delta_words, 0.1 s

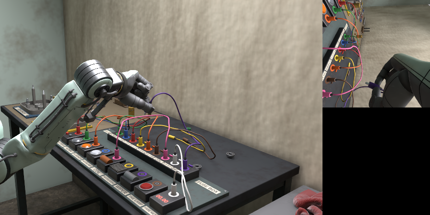R -21 265 964, 75 57 34, -23 -26 94, 0, tips 22 43 128, 25 67 131, 8 54 75, -13 52 67. Base. Camera 476, 1 27 96, 100 -2 0

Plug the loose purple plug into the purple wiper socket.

R left 7 down 21 near 41 ccw 3 tipright 8t503515493i503485491m500499501r500500500 B500500500
